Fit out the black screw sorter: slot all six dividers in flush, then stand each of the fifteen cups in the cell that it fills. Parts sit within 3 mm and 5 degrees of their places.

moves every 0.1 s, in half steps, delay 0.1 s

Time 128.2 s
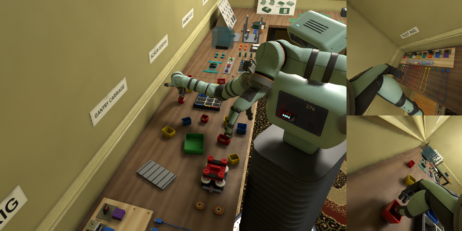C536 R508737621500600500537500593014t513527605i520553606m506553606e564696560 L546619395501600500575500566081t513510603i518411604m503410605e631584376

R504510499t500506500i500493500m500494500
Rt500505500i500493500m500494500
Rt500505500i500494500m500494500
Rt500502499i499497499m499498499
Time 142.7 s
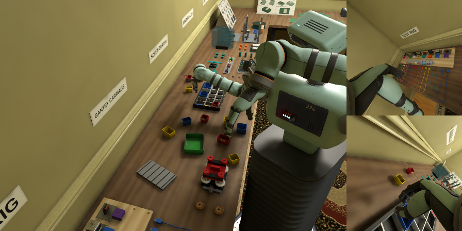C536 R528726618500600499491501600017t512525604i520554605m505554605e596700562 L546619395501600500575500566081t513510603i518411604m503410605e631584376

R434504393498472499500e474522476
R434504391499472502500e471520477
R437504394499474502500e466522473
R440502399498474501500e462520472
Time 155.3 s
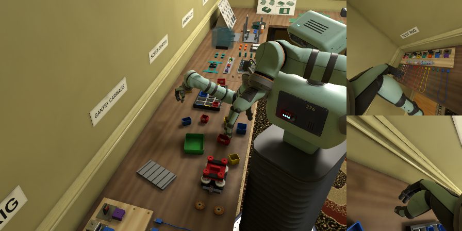C536 R503716575500600499438501578016t513525605i520553605m505554605e584706555 L546619394501600500575500566081t513510603i518411604m503410605e631584376

R447492390499468502500e447506476
R456492389499470502500e450506473
R461492393499470502500
R461490391498470501500
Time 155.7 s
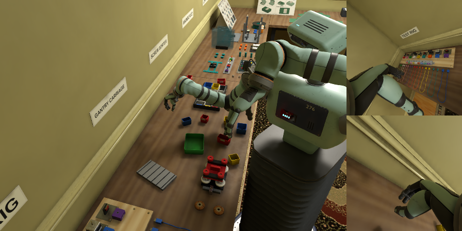C536 R490715552500600500421500561016t513525605i520553605m505554605e572707550 L546619394501600500575500566081t513510603i518411604m503410605e631584376

R460492388498470501500
R461492391499470502500
R465494400500472500500
R473496421498478499500e457492475
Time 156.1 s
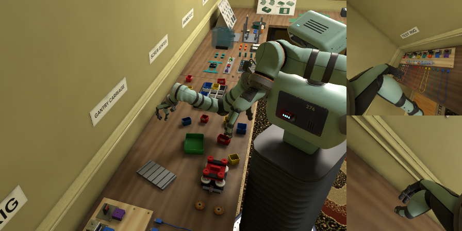C536 R480712527500600500409500542016t513525605i520553605m505554605e560708542 L546619394501600500575500566081t513510603i518411604m503410605e631584376

R483496445498484501500
R494498471
hold
hold
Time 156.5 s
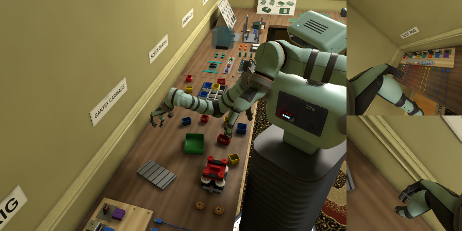C536 R476712514500600500405500530016t513525605i520553605m505554605e554707538 L546619394501600500575500566081t513510603i518411604m503410605e631584376

R502500501
hold
B498499499
B493496498
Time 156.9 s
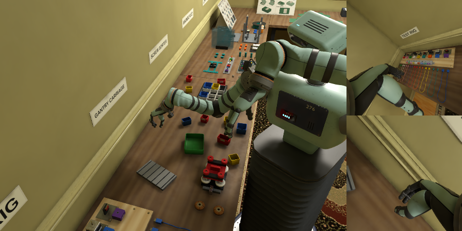C536 R476712514500600499405500530016t513525605i520553605m505554605e554707538 L546619394501600500575500566081t513510603i518411604m503410605e631584376

B486492496
B480488495
B474484493
B468481491
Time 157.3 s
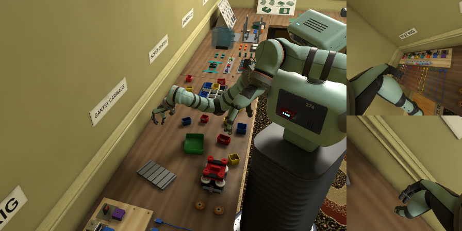C536 R478711521500600500405500531016t513525605i520553605m505554605e557707545 L547619401501600500576499565081t513510603i518411604m503410605e632583383

B463478490
B458475488
B454473487
B450471486
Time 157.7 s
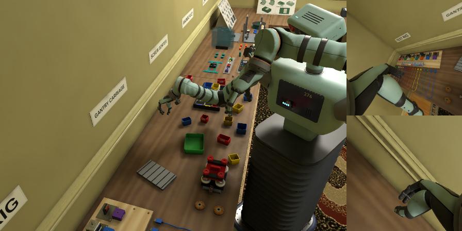C536 R486712544500600500406500534016t513525605i520553605m505554605e565707566 L551619422501600500578500563081t513510603i518411604m503410605e635584401

B446469485
B443467484
B442466484
B441465484
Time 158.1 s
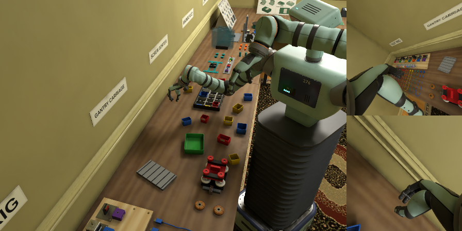C536 R498712577500600499408500539016t513525605i520553605m505554605e579707594 L558619452501600500581500559081t513510603i518411604m503410605e641584427

B439465483
B439465483
B440465483
B441466484
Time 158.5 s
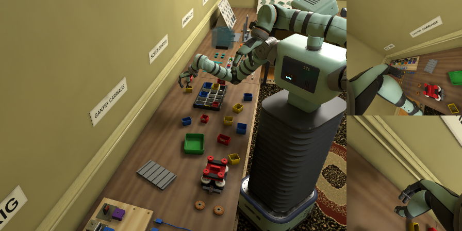C536 R514712613500600499410500543016t513525605i520553605m505554605e595707626 L567619485501600500584500555081t513510603i518411604m503410605e649584456

B443467484
B445468485
B448470486
B452472487
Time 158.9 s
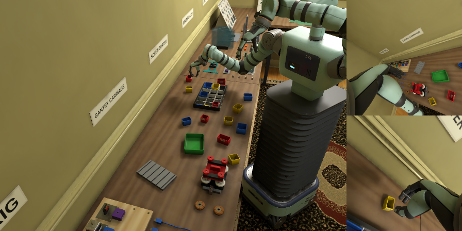C536 R531712647500600499412500548016t513525605i520553605m505554605e613707656 L578619517501600500586500551081t513510603i518411604m503410605e658584483

B456474487
B461477489
B466480491
B472484492
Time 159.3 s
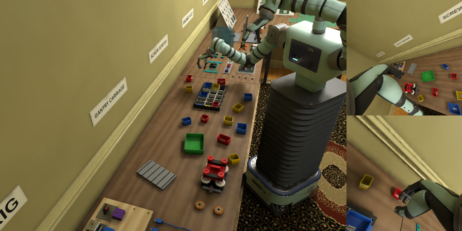C536 R546712673499600499414500551016t513525605i520553605m505554605e627707679 L588619541500600500588500547081t513510603i518411604m503410605e666584504

B477487493
B483490495
B489493497
hold
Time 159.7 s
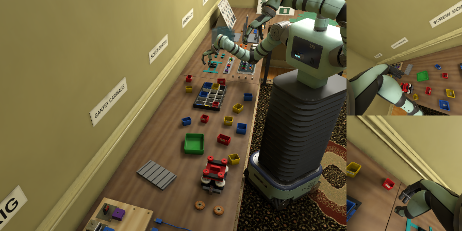C536 R554711686499600500415500553016t513525605i520553605m505554605e636707690 L593619553500600500589500545081t513510603i518411604m503410605e671584515

hold
hold
hold
hold
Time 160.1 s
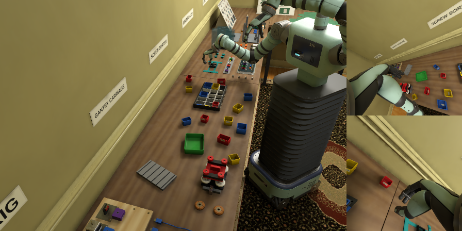C536 R555712687500600500415500553016t513525605i520553605m505554605e636707692 L593619554501600500589500545081t513510603i518411604m503410605e671584516

hold
hold
hold
hold
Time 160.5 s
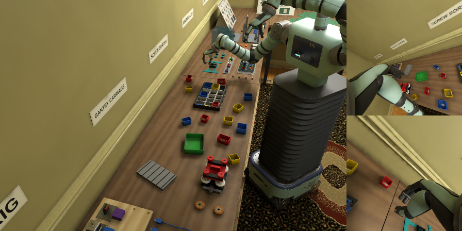C536 R555712688499600499415500553016t513525605i520553605m505554605e637707692 L594619555500600499589500545081t513510603i518411604m503410605e671584516

hold
R516510488500490500500
R531524478500476500500
R552544465500460500500
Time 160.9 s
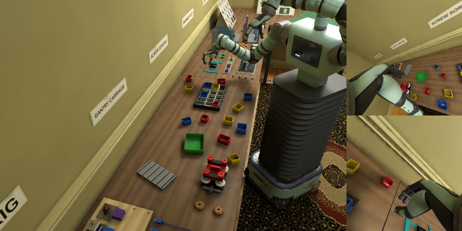C536 R556712686500600500414500550016t513525605i520553605m505554605e638707692 L593619554501600500589500545081t513510603i518411604m503410605e671584516

R566560453500446500500
R565564450500446500500
R554562458500456500500
R533550474500472500500
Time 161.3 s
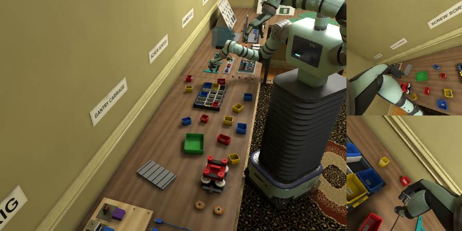C536 R568724677500600500402500517016t513525605i520553605m505554605e656708697 L594619555500600500589500545081t513510603i518411604m503410605e671584516

R514534487498488499500
R506518495498496499500
hold
hold
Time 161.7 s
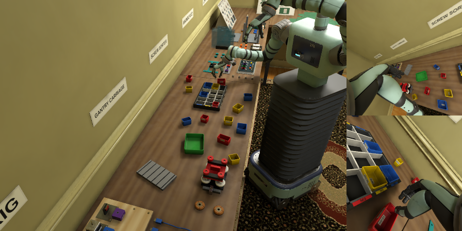C536 R572732674500600500400500504016t513525605i520553605m505554605e662708698 L593619554501600500589500545081t513510603i518411604m503410605e671584516

hold
hold
R502500501
hold
R503500503
